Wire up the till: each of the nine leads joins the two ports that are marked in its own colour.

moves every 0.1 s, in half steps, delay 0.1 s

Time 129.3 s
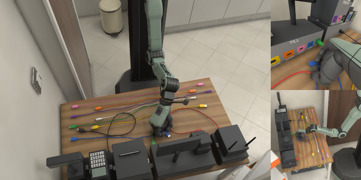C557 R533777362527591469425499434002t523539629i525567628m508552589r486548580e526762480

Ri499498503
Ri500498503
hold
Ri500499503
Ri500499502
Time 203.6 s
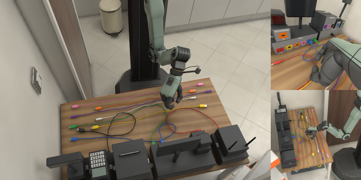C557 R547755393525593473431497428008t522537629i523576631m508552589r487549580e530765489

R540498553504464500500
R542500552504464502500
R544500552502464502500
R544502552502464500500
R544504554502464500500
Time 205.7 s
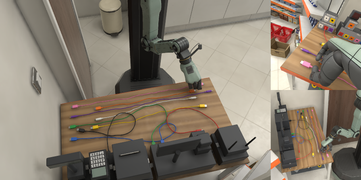C557 R583772435530595506519500402008t522537629i523576631m508552589r487549580e519770519

R522518507
R516526505
R508526502
R502520502
R500512500
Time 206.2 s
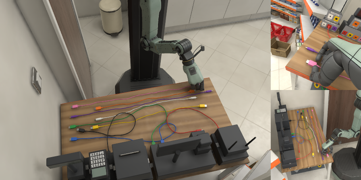C557 R588777436530595506519500402008t522537629i523576631m508552589r487549580e518770520

R500504500
hold
Ri500498500
Rt500503500i500495500
hold
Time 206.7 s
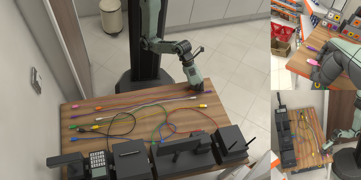C557 R588778436530595506519500402007t522537629i524575631m508552589r487549580e518770521

Rt500503500i501495500
Rt500500499i500498499
Rt501505496i501493496m500500498r500500497
Rt501511494i502489493m500500496r500500496
Rt502513494i503488493
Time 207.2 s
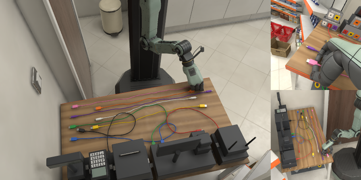C557 R588778436530595506519500402003t522539628i524571630m508552588r487549578e518770521

Rt501510497i502490496m500500496r500500497
Rt501505499i501494498m500500496r500500497
Rm500500496r500500497
Rt501505498m500500496r500501497
Rm500500496r500501497
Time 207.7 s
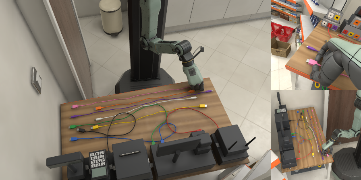C557 R588778436530595506519500402003t522540628i525571631m508552581r487549573e518770521

R500496500
R498474498500502500500m500501497r500501497
R494450492500508500500
R481438479500520500500
R469436463498528500500t501506498i501493497m500501499r500501498
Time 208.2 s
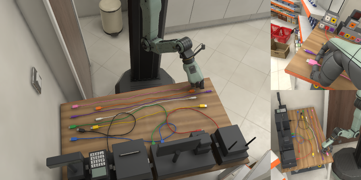C557 R587771435531595504514500401003t522540628i525571631m508553576r486551569e520770518

R460448451498532500500t501507497i501492496
R456464444500536502500t501509496i501490495
R454474442500536502500t501510495i502489494
R456482444498536500500t501512495i502488493
R456490446498536500500t502513494i503486492
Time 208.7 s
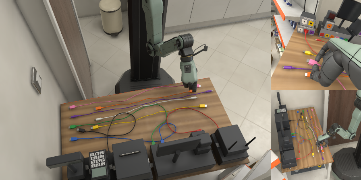C557 R575760421531595494482499402004t522540628i524571631m508554576r486551567e527769507

R458494448498536502500
R460496445498536502500
R462500447500536502500
R462502449498534502500
R462504449498534502500
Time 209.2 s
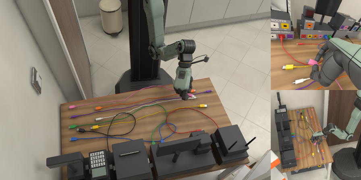C557 R563758406527595483450499413004t523540628i525570631m508554576r486551567e531767498

R464504449498536502500
R464504447498536502500
R464508447498536502500
R466510447498536502500
R466512445498536502500
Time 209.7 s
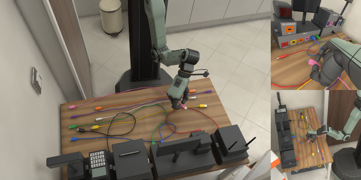C557 R553760391518595475424497435004t523540628i525570631m508554576r486551567e534764488

R464514443500536502500
R466516441500534500500
R466518437498534500500
R465522433498536502500
R469524429498534502500
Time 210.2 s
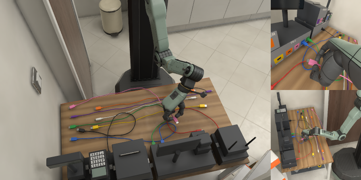C557 R542765374508595470407497464004t523540628i525570631m508554576r486551567e537759476

R475528429498530502500
R483528433500526502500
R494522442500516500500
R500514456498508500500
R503506476
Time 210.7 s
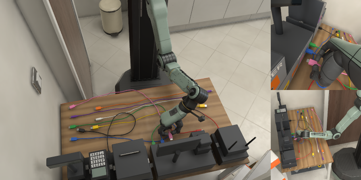C557 R537772356500595469401496487004t523540628i525570631m508554576r486551567e540749460

hold
Rt502511495i502488493
Rt501507497i501492495
Rt501505498i500494496
hold
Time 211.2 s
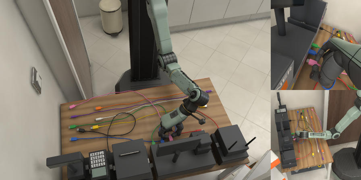C557 R537772355500595468401495487004t523539628i525570631m508554576r486551567e540747458

R502500498500504500500
R502500496502508500500i501494497
R502500494
R500502492500502500500
R500500492
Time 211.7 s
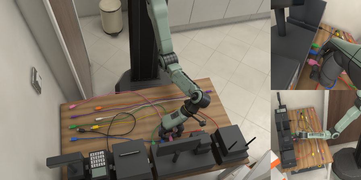C557 R538772353499595469401495491004t523539628i524570630m508554576r486551567e541746456

R500498494
R502500492
R502502490t501507498i502492496
Rt501508497i502491495
Rt502510496i502490494
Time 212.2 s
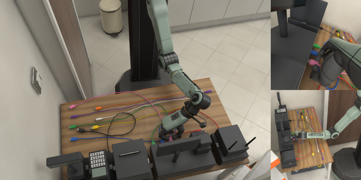C557 R538772352498595469401495491004t522539628i524570630m508554576r486551567e542744455

Rt502511496i502488494
Rt502513495i502487493
Rt503516493i504484491r500500501
R500504494500494500500t504524487i505477485m500500501
R500504492500490500500t504525486i504476483
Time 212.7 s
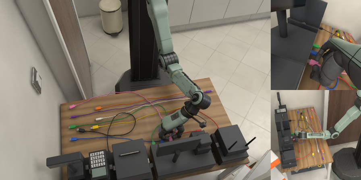C557 R537772352498595468401495491003t522540628i529570630m508554576r486551567e542744455

R502504492502492500500t505525486i501475483
R502508492m500500499
R504508492r500500499
R506508490
hold
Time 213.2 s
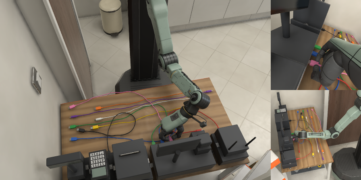C557 R537772351499595469401495487003t520540628i524571631m508554576r486551567e541745455

hold
R502504494t506520490i505480487
R502502498t502507497i501492496
R502502498t500499500i500501500
R502502500i500501500
hold
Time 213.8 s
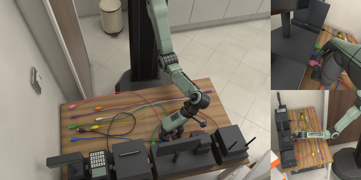C557 R538772351500595469401495486004t520540628i524571631m508554575r486551567e541745455

Rt500499500
Rt501497500i500502500
Rt500494500i499505499
Rt500496500
Rt500499500i500504500
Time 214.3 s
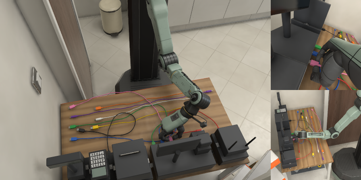C557 R538772351500595469401495486009t520536628i524574631m508554575r486551567e541745455

Ri500501500
R498500502500498500500t500501500
R495502516500494498500i500499501
R493502528500490496500i500500501m500499503r500499503
R495502522500492498500t501501500m500499504r500499504
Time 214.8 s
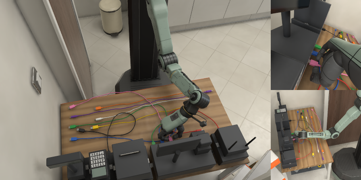C557 R538772352501595469401496484011t520535628i523577631m508554575r486551567e540746457

Ri500500499m500500507r500499506
Rt502501500m500500507r500498507
Rm500500507r500499506
Rm500499506r500499505
R500502502r500500503
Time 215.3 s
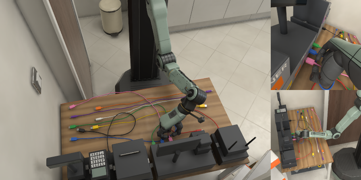C557 R537772355503595469402497481010t521536629i524577630m508553585r487549576e539749460

R500506502i500498500m499500503r500499503
R500508500t500504500i500495500
Rm500500501r500500501
Ri501495500
Ri501495500
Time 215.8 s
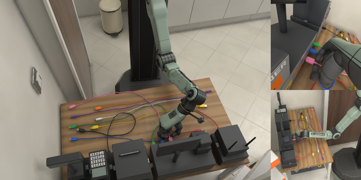C557 R537773355503595469402497481005t522539629i524573631m508553589r487548580e539749460

Rt500501500i500495500
Rt500502500i500495500
Rt500504500i500495500
Ri501495500
Rt500504500
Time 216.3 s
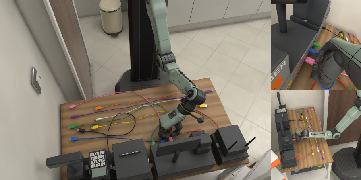C557 R537773355503595469402497481000t522542629i525567631m508552590r487548580e539749460

Rt501504498i501495497r500500499
Rt502515492i503485490m500500497r500500497
Rt504524485i505477483m500499496r500500496
Rt504525484i505476482
Rt504522487i505479485m500500496r500500497
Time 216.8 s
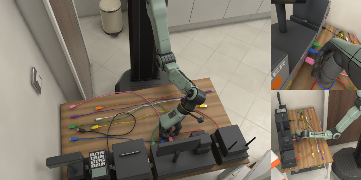C557 R537773355503595469402497481000t522546628i525563630m508552587r487549577e539749460

R502496492t504522486i505478485m500500496r500500497
R504494488t504523486i505478484m500500496r500500497
R505494482t504523485i505477484m500500496r500501497
R507498478t504524485i505477483m500500496r500501497
R509498476t505524484i506476482m500500497r500501497
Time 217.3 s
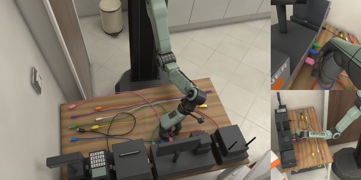C557 R537773355503595470402497481000t521546628i525563631m508552581r487549573e539748459

R509498476t505525484i506475482m500501497r500501497
R509498478
hold
Rt505525483i506475481m500501499r500501499
hold
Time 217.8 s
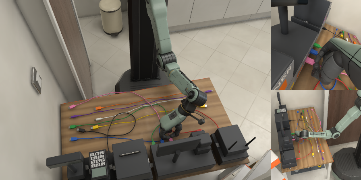C557 R537773354503595470402497482000t521547628i525564631m508553577r487550569e540747458

R509498480
R506498488t504518488i504482487m500500503r500499502
R502500496t502509496i501493495m500500507r500498507
R500500496t501497500i499505500m500499511r500498510
Rt501492501i499510500r500498508
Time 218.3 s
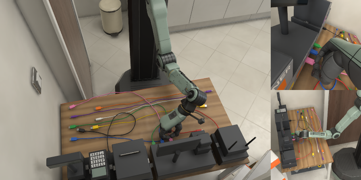C557 R537773354503595469402497481000t521547628i525565631m508553581r487549573e539748459

Rt501490501i499512500m499499506r500499505
R500500496i499511500m499500503
Rt500498500i499504500
R498498504t500499500i499502501m500500501
R495484520
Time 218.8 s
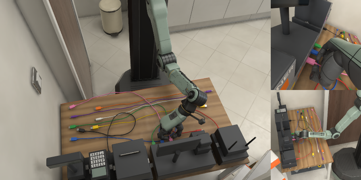C557 R537773353503595469402497481008t522537629i524577630m508553589r487548579e539748458

R497466538500496498500
R502458554500484498500i500499500
R506458562498472500500
R510462564498466500500
R514466563500464498500
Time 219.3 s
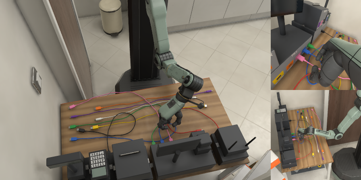C557 R538763366508595469406497466009t522536629i523577631m508552590r487548579e537754467

R518474561500464498500
R520480557498464498500
R522484555500464498500
R522486553500462498500
R522488549500462498500
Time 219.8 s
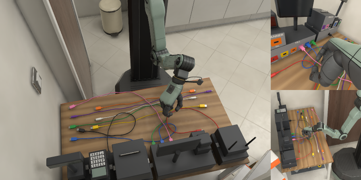C557 R544757382520594472423497437009t522536629i523577631m508552590r487548579e533762480

R524492549500464496500
R524494549500464496500
R524496549500464498500
R524498549500462496500
R526500547500462496500
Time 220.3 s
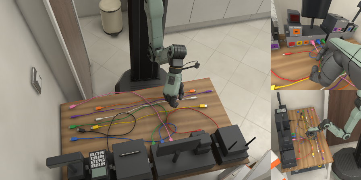C557 R551755396530593480449498414009t522536629i523577631m508552590r487548579e528766491

R528502547500464496500
R528506549502464496500
R528510549502464498500
R530514549502464498500
R534520549502462496500
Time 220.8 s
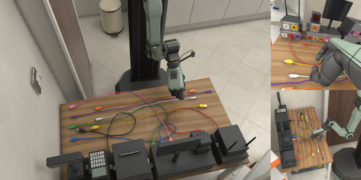C557 R559756410537593492482499402009t522536629i523577631m508552590r487548579e524768500

R536526549502464496500
R532538543502466496500
R529548535500468496500
R521550523502476498500
R510548512502484498500
